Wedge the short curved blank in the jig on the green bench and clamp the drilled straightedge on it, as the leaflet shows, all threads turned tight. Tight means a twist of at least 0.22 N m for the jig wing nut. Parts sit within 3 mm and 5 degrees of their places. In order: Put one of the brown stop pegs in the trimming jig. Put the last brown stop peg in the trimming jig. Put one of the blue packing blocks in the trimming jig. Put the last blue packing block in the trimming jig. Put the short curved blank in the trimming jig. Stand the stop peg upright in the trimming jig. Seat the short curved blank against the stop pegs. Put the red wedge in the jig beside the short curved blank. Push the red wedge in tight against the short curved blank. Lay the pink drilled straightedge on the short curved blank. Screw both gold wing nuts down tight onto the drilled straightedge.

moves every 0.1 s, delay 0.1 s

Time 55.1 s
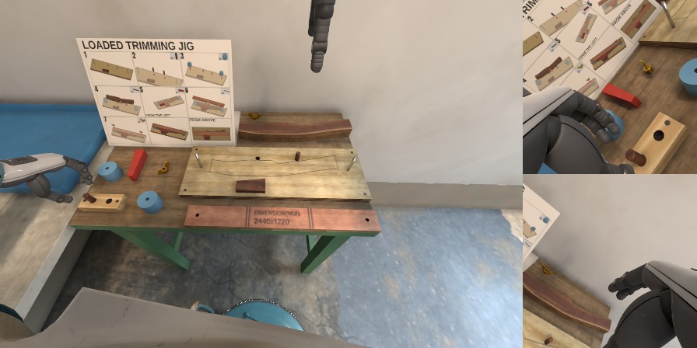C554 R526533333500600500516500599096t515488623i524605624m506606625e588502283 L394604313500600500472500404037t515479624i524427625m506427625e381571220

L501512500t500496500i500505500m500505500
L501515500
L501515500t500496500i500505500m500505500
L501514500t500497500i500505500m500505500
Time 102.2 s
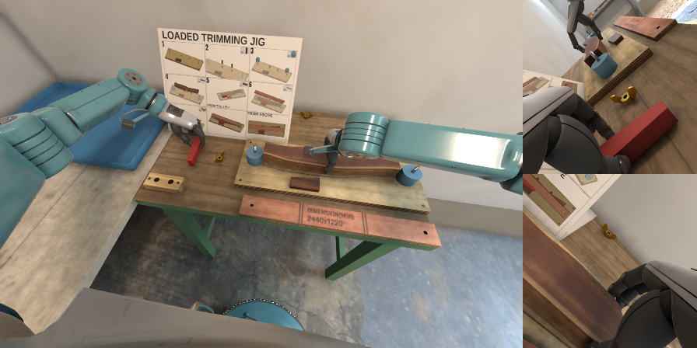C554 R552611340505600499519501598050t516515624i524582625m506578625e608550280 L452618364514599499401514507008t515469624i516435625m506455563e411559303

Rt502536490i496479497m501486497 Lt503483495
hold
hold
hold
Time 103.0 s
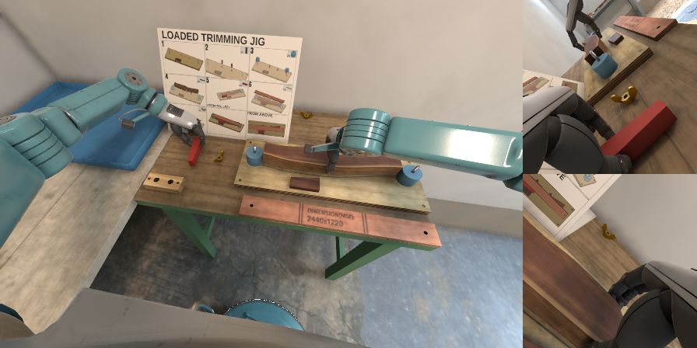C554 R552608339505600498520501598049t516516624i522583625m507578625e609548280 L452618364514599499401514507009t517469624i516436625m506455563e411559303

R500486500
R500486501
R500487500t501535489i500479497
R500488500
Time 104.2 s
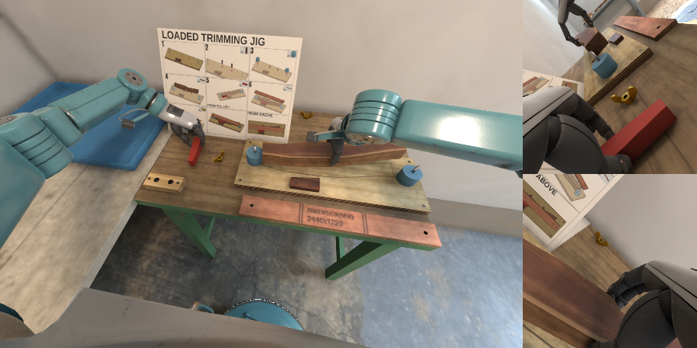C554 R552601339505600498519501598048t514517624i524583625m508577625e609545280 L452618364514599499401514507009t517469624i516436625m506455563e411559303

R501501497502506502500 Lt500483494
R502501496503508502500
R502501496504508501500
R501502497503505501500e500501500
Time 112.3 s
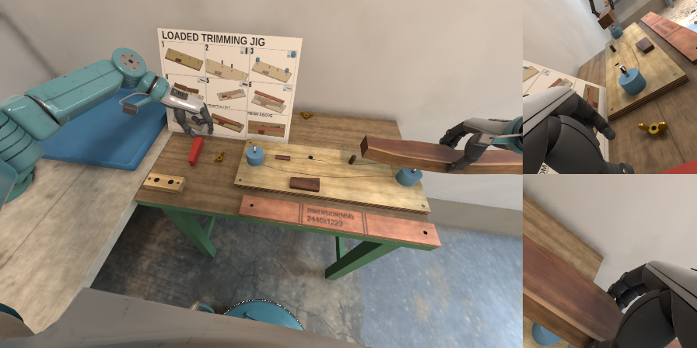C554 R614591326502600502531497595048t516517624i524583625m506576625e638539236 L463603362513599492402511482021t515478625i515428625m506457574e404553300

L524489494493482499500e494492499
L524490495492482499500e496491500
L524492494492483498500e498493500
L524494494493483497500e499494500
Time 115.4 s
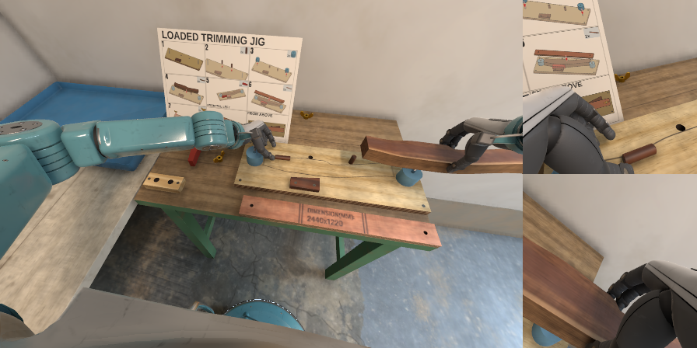C554 R614590326502600502531497595048t515517624i524583625m506576625e638539236 L513611350557582492487500401019t515477625i515429625m506457574e414562303

L509512499t500495500i500504500
L508511499t500499500i500501500
L506510498t501495499i501505499
L505507499t500499500i500502500
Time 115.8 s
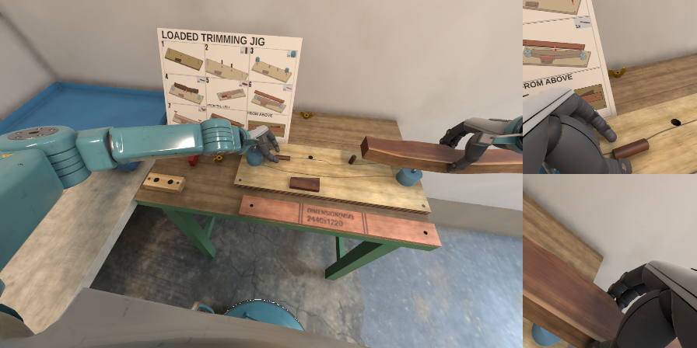C554 R614590326502600502531497595048t515517624i524583625m506576625e638539236 L516616349557582492486500401012t515472624i515433625m506457574e417565303

L503504499t500496499i500504499
Lt501490497i501510497m500500497
Lt501483495i502516495
L500501500t501487496i502512497m500500497
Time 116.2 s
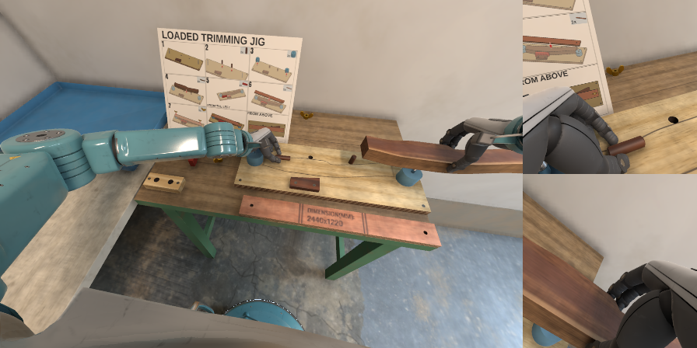C554 R614590326502600502531497595048t515517624i524583625m506576625e638539236 L517617349557582492487500401001t516464622i516441623m507457572e418566303

Lt500497499i500502500m500500497
L500500500t500500501i500499501m500500497
Lm500500497
Lt499498500i500502500m500500497
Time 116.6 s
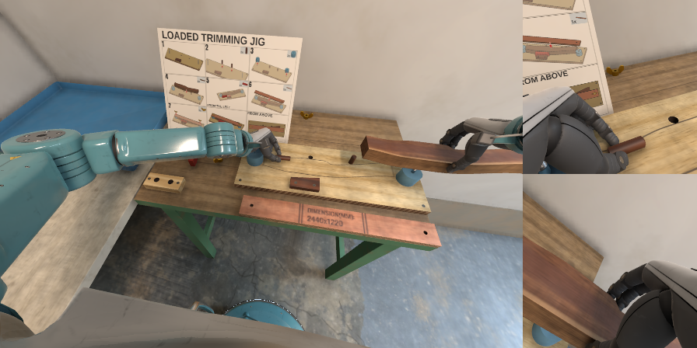C554 R614590326502600502531497595048t515517624i524583625m506576625e638539236 L517617349557582492487500401002t516465623i516439624m507456568e418566303

Lt499497499m500500497
Li500504499m500499498
Li500503499
hold
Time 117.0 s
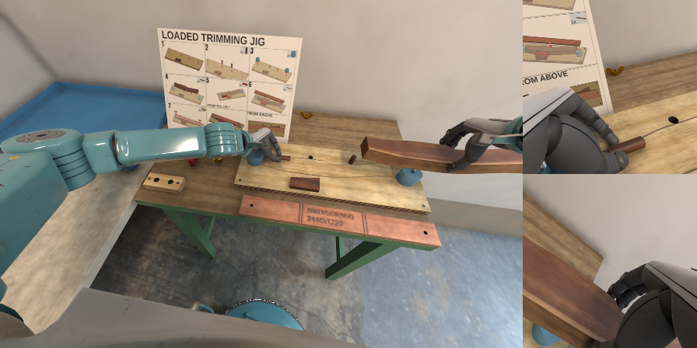C554 R614590326502600502531497595048t515517624i524583625m506576625e638539236 L517617349557582492487500401002t516465623i516440624m507456565e418566303

hold
L502491500501502503500i500502500
L505481500502505507500e506479512
L511479500504511515500t500498500m500500501
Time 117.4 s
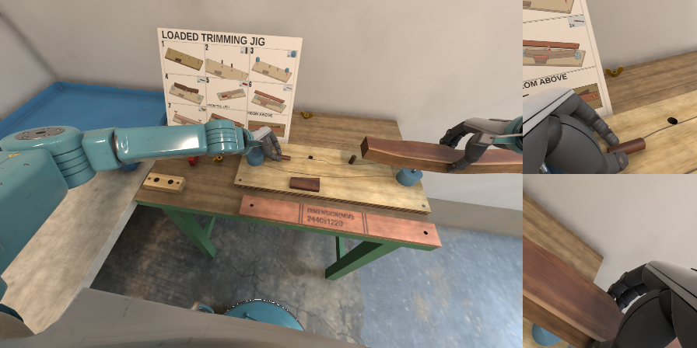C554 R614590326502600502531497595048t515517624i524583625m506576625e638539236 L518613349553584491483500401002t515465623i516439625m507456565e419562305

L517484500505516522500
L520488500508518526500t500497500i500503499
L520491499510518526500i501504499
L519494499512519525500
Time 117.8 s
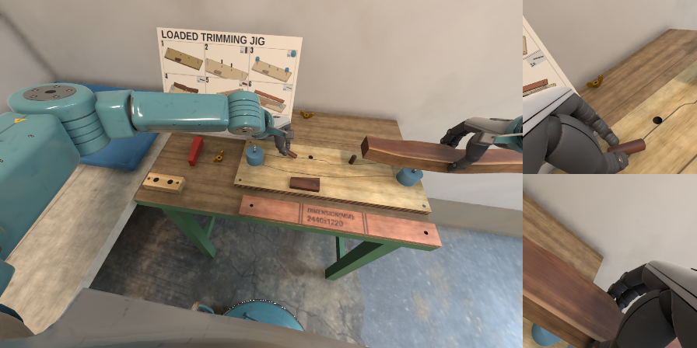C554 R614590326502600502531497595048t515517624i524583625m506576625e638539236 L524608349519598492460501409002t515465624i516440625m507456566e434549313

L519496498513519524500e543477506
Rt504534490 L519497497515518523500t501496499
R500498499 L519497497517518522500
L519499496518519521500
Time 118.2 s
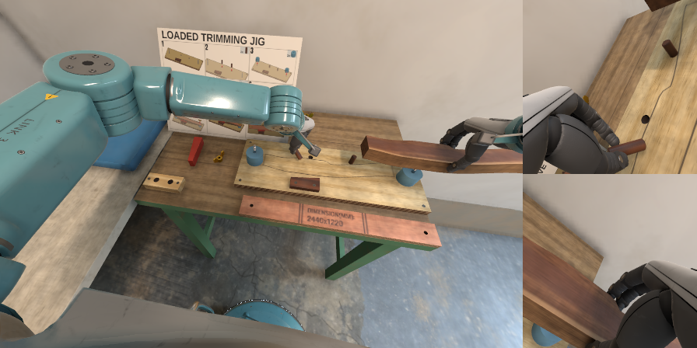C554 R614590326502600502531497595048t515517624i524583625m506576625e638539236 L531607349485598513436500423002t515465624i516440625m507456566e452542315

L518499496519519520500
L517500496521518518500
L516501496522518516500
L516503496523519514500e520507494
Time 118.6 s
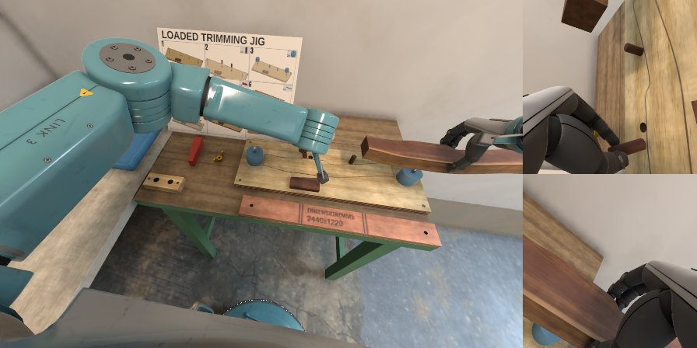C554 R614590326502600502531497595048t515517624i524583625m506576625e638539236 L538606349468582547418500443002t516465624i516440625m507456566e465539312

L515503496523518513500e512520495
L511504496520515510500e506524496
L508504498515511506500e502520497
L504502499508506503500e500511498
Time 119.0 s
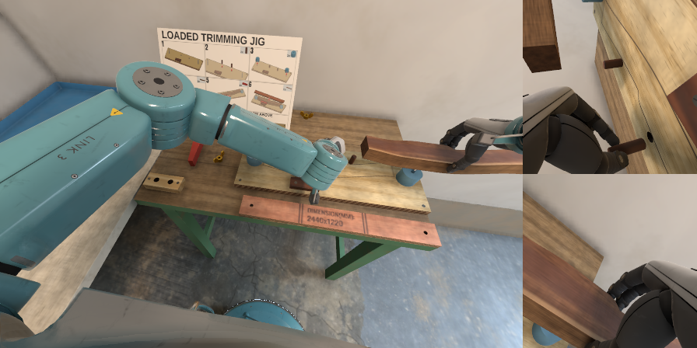C554 R614590326502600502531497595048t515517624i524583625m506576625e638539236 L543607349470559575407500463002t516464624i516440625m507456566e468547311

L501501499
hold
hold
L499501500499500499500
L499503501498500498500e495507501
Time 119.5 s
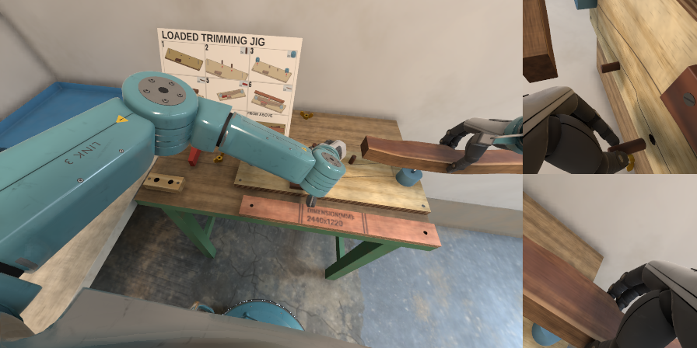C554 R614590326502600502531497595048t515517624i524583625m506576625e638539236 L543608349471558577406500465002t516464624i516440625m507456566e468549311

L499505501497500497500e493511501
L498505502497500496500e492510501
L499504501498500497500e494508500
L499504500
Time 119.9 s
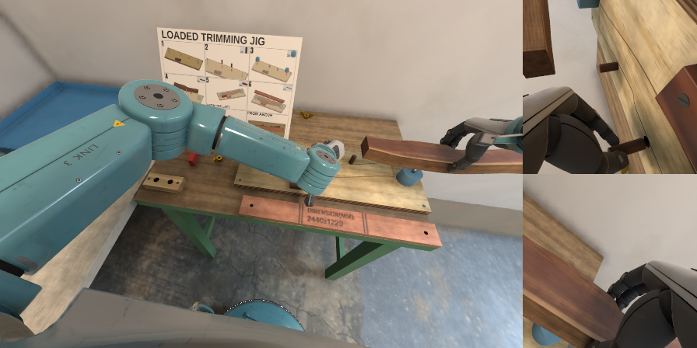C554 R614590326502600502531497595048t515517624i524583625m506576625e638539236 L543609350474562574406503465002t516464624i516440625m507456566e465552311

L500505500
L500505500
L500505500
L499504500
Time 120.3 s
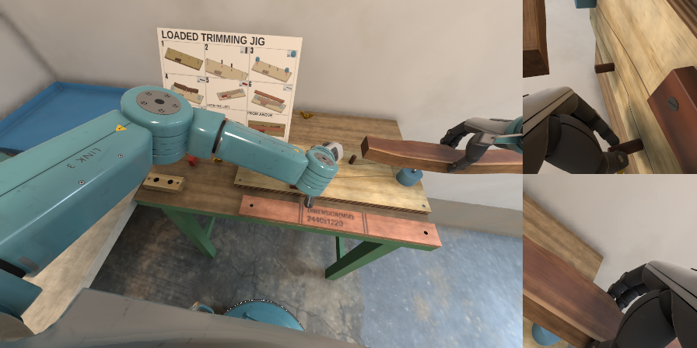C554 R614590326502600502531497595048t515517624i524583625m506576625e638539236 L543612350474562574406503465002t516464624i516440625m507456566e465554310

L500504500
L500504500
L500505499
L500505499
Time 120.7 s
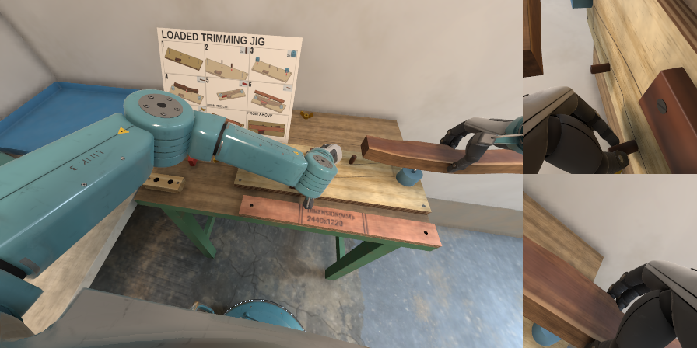C554 R614590326502600502531497595048t515517624i524583625m506576625e638539236 L543613350474562574406503465001t516464624i516440625m507456566e465555310

L500504500
hold
hold
hold
Le497508499
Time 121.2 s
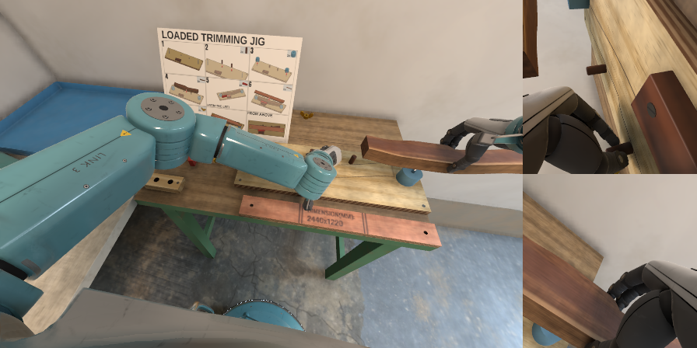C554 R614590326502600502531497595048t515517624i524583625m506576625e638539236 L543614350474562574406503465001t515464624i516440625m507456566e466556310

Le492522495
Le489532491
Le490535488
Le492536485
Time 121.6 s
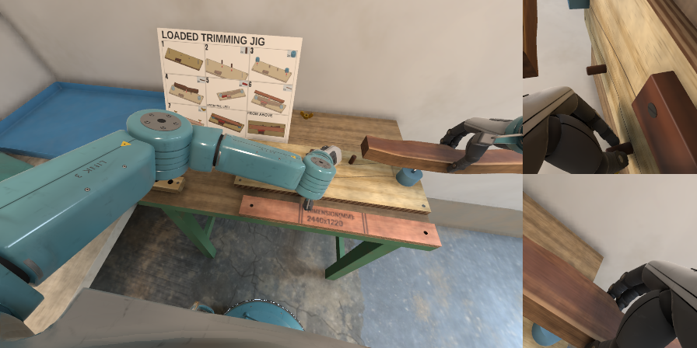C554 R614590326502600502531497595048t515517624i524583625m506576625e638539236 L543615350474562574406503465001t515464624i516440625m507456566e462567307

L499500501t502496499e494535483
Le497534480
Le500533478
L499501501t501497499i500503499e502529478
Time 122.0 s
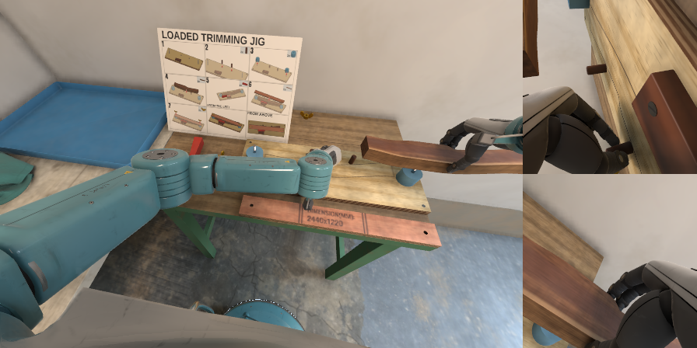C554 R614590326502600502531497595048t515517624i524583625m506576625e638539236 L543614350474562574406503465001t516464624i516440625m507456566e461581299

Lt500499500i500501500
L499500501t500501500i500499500
Lt500501500i500499500
Lt500502500i500498500
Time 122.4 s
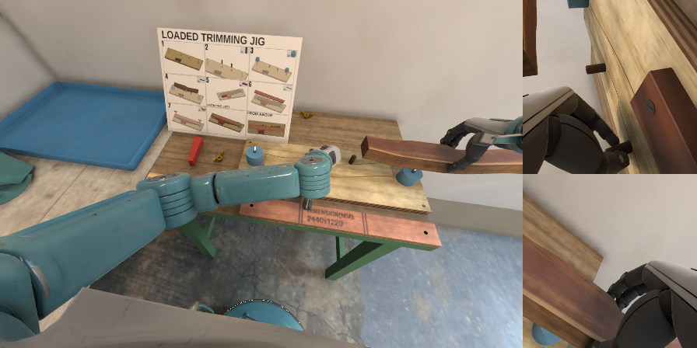C554 R614590326502600502531497595048t515517624i524583625m506576625e638539236 L543614350474562574406503465003t516466624i516439625m507456566e461585295

Lt500503500i500497500
Lt500508500i500494500m500500501
Lt499513500i499488500m500502503
Lt499515500i499486500m500501505
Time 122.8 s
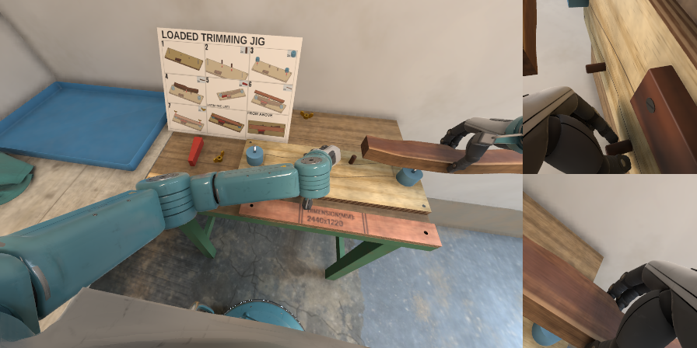C554 R614590326502600502531497595048t515517624i524583625m506576625e638539236 L543614350474562574406503465014t516473624i516432625m507456567e461585295

Lm499500506
hold
Lm500500503
hold
